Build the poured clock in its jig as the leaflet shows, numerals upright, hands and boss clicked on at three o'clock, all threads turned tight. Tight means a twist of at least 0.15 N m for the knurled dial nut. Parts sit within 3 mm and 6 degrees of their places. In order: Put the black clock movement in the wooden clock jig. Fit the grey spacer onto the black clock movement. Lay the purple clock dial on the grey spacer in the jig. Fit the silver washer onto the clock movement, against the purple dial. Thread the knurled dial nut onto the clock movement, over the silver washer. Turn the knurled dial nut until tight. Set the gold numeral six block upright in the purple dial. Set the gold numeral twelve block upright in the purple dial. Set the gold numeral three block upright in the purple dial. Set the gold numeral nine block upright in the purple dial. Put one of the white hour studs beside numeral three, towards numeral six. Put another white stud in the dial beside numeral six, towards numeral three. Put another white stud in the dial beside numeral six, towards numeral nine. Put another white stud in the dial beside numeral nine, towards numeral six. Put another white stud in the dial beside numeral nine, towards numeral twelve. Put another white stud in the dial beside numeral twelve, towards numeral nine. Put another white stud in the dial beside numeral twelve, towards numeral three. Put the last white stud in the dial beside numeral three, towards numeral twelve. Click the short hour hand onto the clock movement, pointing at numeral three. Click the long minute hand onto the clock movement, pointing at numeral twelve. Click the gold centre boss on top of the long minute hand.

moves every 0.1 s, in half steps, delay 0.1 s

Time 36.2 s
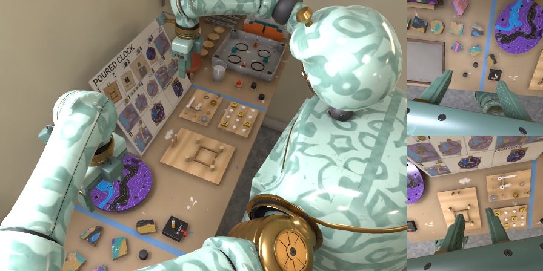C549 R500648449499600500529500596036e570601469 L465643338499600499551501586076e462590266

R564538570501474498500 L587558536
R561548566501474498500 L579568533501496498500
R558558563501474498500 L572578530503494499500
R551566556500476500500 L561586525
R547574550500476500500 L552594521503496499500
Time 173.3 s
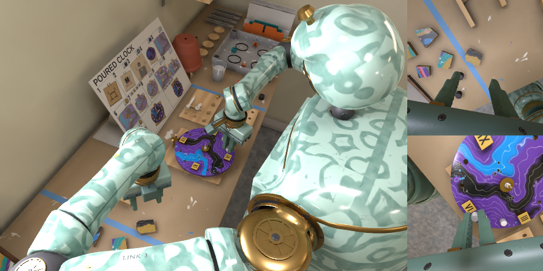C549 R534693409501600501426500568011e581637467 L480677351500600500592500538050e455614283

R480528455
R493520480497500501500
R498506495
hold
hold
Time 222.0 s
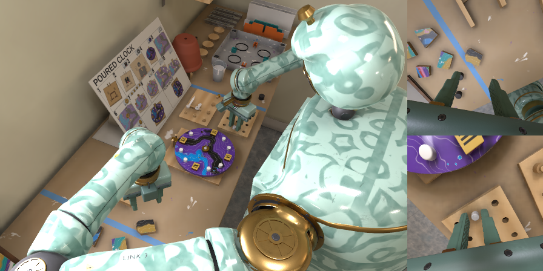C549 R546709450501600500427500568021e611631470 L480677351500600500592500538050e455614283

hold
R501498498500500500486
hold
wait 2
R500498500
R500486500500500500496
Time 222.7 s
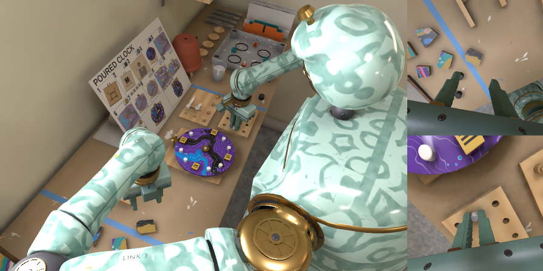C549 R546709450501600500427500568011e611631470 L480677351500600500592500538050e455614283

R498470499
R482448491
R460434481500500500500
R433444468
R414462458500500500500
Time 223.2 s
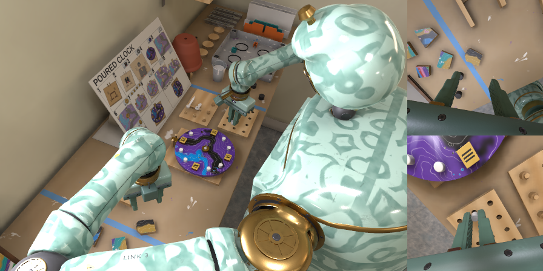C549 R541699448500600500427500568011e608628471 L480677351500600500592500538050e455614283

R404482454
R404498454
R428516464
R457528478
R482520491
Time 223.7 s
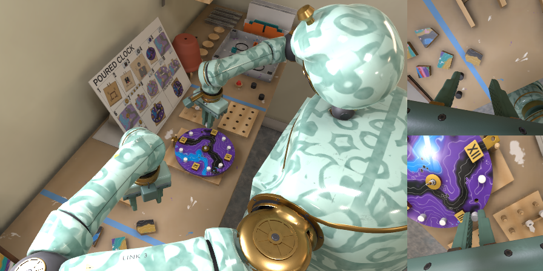C549 R518695437501600500427501568011e583633469 L480677351500600500592500538050e455614283

hold
hold
R500502500
R500506500
R500508500
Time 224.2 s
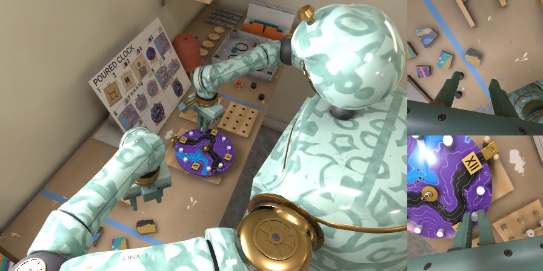C549 R516698436500600500427500568011e580635468 L480677351500600500592500538050e455614283

R500508500
R500510500
R501510498
R500496500
hold
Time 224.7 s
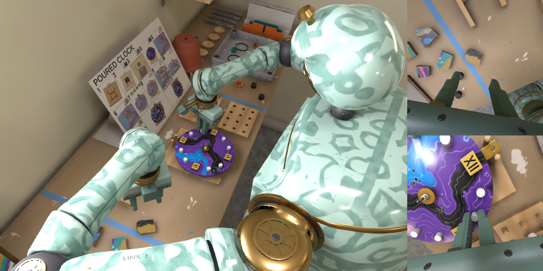C549 R515701436500600500427500568011e580636467 L480677351500600500592500538050e455614283

hold
hold
hold
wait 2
R503504499
R503508499
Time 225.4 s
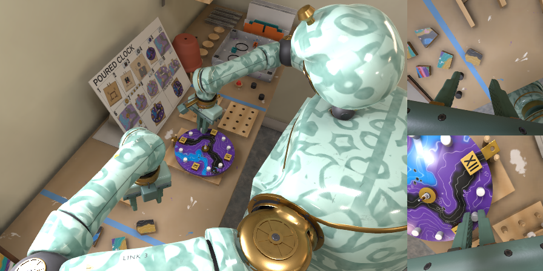C549 R515700436500600500427500568011e580636468 L480677351500600500592500538050e455614283

R500508500
R500506500
hold
R500500500
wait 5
R502500501500500500512
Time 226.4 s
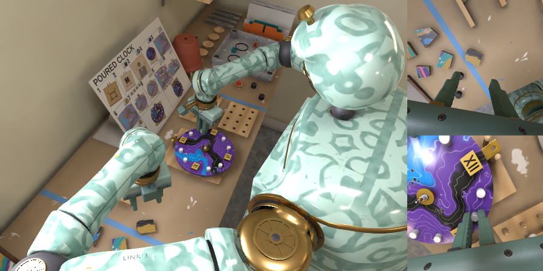C549 R515701436500600500427500568011e580636467 L480677351500600500592500538050e455614283

hold
hold
R501498498
R501494498
R500484500
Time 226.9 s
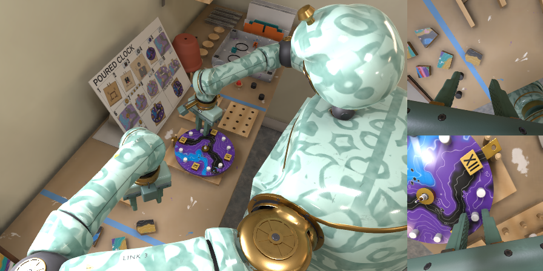C549 R515701436500600500427500568023e580636467 L480677351500600500592500538050e455614283

R499474508499498502500
R495474537496488505500
R493480569490478509500
R490488593485470511500
R488498601485468511500
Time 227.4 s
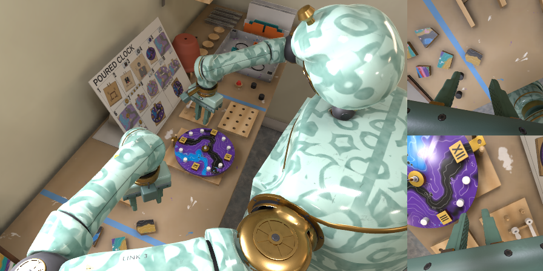C549 R514695447496600494419500559023e585634469 L480677351500600500592500538050e455614283

R488508601485468509500
R489516590485470509500
R494526567489478506500
R497530540494486504500
R498520514498492504500
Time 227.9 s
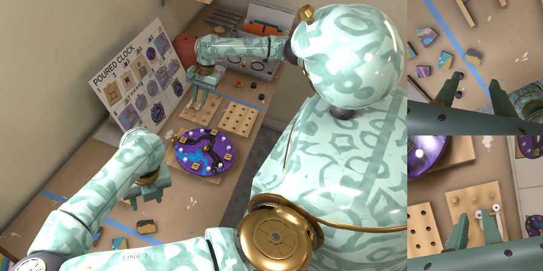C549 R512700470492598479407500537023e588635469 L480677351500600500592500538050e455614283

hold
hold
hold
R500500500
hold
R499506497
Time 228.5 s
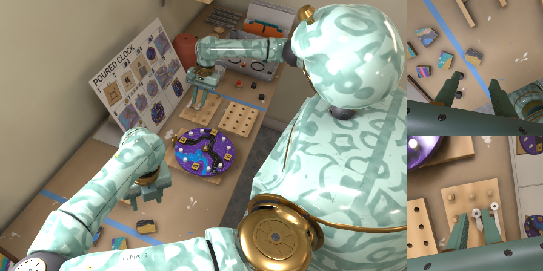C549 R511701471491597479406499534023e587637469 L480677351500600500592500538050e455614283

R498518495500498500500
R498524495
R498524495
R500516496
hold
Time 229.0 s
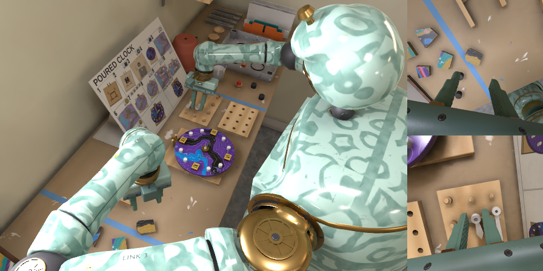C549 R511707470491597479406499534023e586639468 L480677351500600500592500538050e455614283

hold
R500500500500500500497
R500500500500500500496
hold
R500498500500500500497
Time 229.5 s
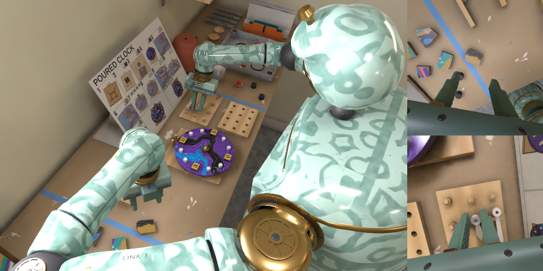C549 R511707470491597479406499534019e586639467 L480677351500600500592500538050e455614283

hold
R500498500500500500497
hold
hold
R501500498500500500496
R501500498500500500509
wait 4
R502498501500500500490
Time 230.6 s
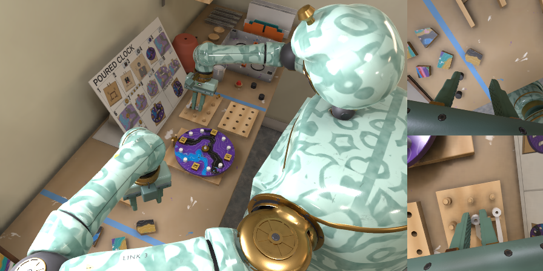C549 R511707470491597479406499534015e585639467 L480677351500600500592500538050e455614283

R502496501
R500484500
R500466496
R502446479503502499500
R507434457508502497500
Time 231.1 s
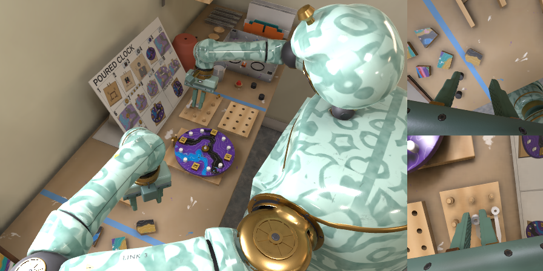C549 R511702469491597479406499534015e586638468 L480677351500600500592500538050e455614283

R510438433509502495500
R513452412509502495500
R513466400509502495500
R513476395509502493500
R514486393509502493500
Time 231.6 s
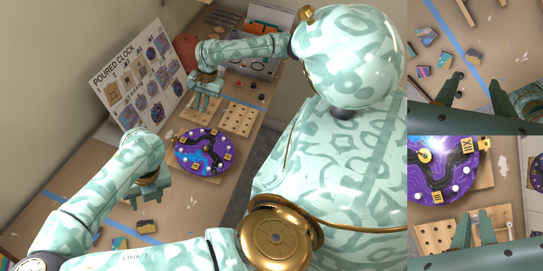C549 R513689448494599489407499536015e588632470 L480677351500600500592500538050e455614283

R515492391509502495500
R515500391509504495500
R514508398509504495500
R511518422508502497500
R508524449505500498500
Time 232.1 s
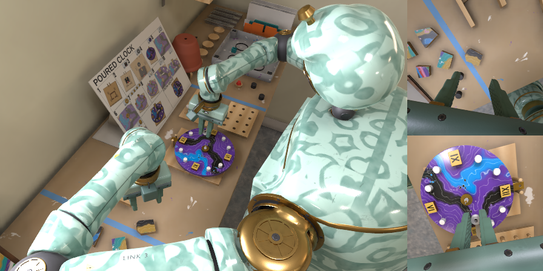C549 R517689420499600498408500539015e575631467 L480677351500600500592500538050e455614283

R504518474
hold
hold
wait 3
R502504501
R502508501500498500500
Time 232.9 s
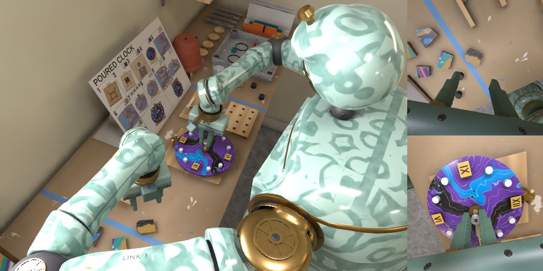C549 R517692415500600500408500539015e570634465 L480677351500600500592500538050e455614283

R502510501
R502510501
R502510501
R501510498
R501508498
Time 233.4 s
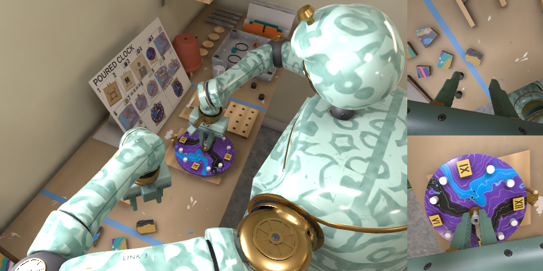C549 R518694415500600500408500538015e571635465 L480677351500600500592500538050e455614283

R500508500
R502510501
R503510499
R501510498
R500498500
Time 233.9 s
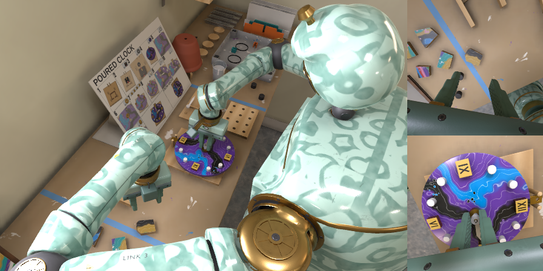C549 R518697415500600500408500538015e572637464 L480677351500600500592500538050e455614283

hold
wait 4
R501500498
hold
R501502498
hold
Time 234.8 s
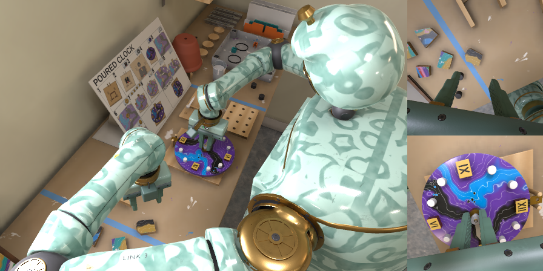C549 R518697415500600500408500538015e571637464 L480677351500600500592500538050e455614283

R503502499
R503502499
R502502501
R501502503
hold
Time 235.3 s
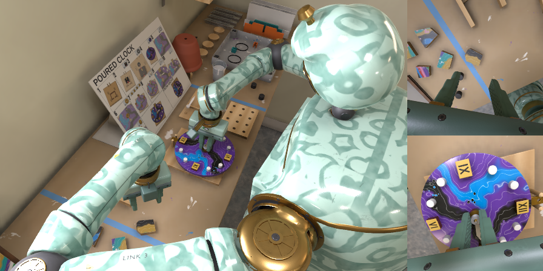C549 R518698415500600500408500538015e572637464 L480677351500600500592500538050e455614283

hold
R499500502
hold
R498502499
hold
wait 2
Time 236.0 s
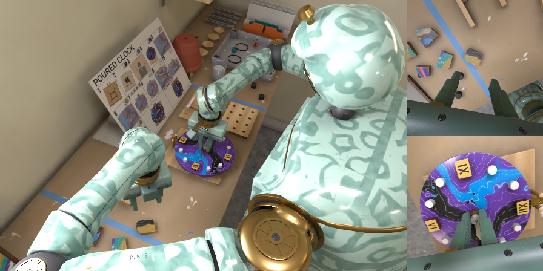C549 R518698415500600500408500538015e571638464 L480677351500600500592500538050e455614283

R502500501500500500500
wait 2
R502506501
R502510501
R502514501
R502518501
R502518501
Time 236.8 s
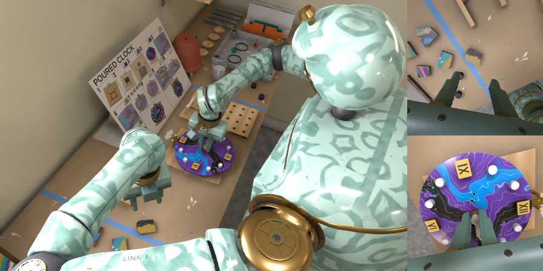C549 R518698415500600500408500538015e572638464 L480677351500600500592500538050e455614283

R502516501
R502510501
R502504501
R502500501
R502498501
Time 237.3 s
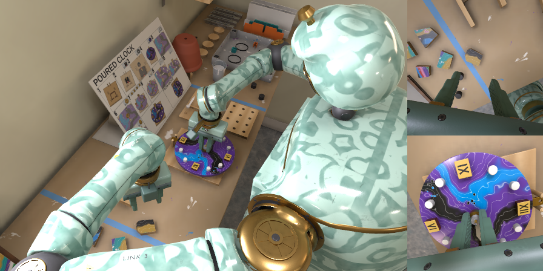C549 R518699415500600500408500538015e572638464 L480677351500600500592500538050e455614283

hold
hold
R500496500
hold
hold
R502496501500500500510
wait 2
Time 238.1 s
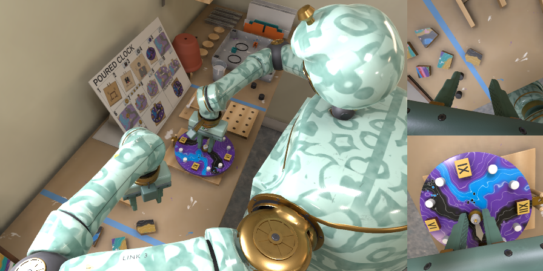C549 R518698415500600500408500538025e572638464 L480677351500600500592500538050e455614283

R501500498
hold
R500492500
R500482500
R500474500
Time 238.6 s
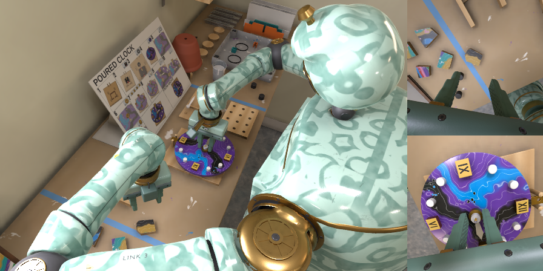C549 R518697415500600500408500538025e571637464 L480677351500600500592500538050e455614283

R500472504500500500495
R491470533497498501500
R482472569495496502500
R477482592495494502500
R475492602494494504500
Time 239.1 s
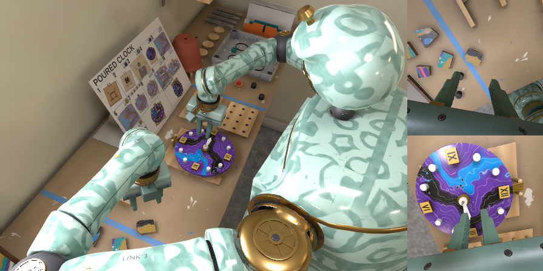C549 R515690426499600497407500536020e575632467 L480677351500600500592500538050e455614283

R472498603492494503500
R473502608494494504500
R474510606494494504500
R474518604494494504500
R473528601494494504500
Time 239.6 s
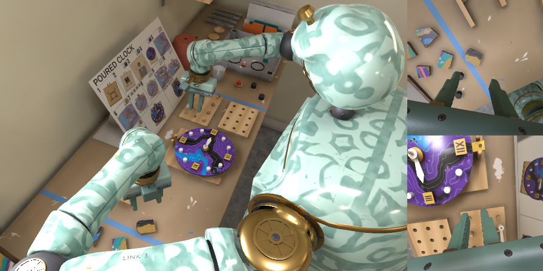C549 R508691454496599490405500531020e582631469 L480677351500600500592500538050e455614283

R474538593495494502500
R484546565497496503500
R492544536499498502500
R496528514
hold
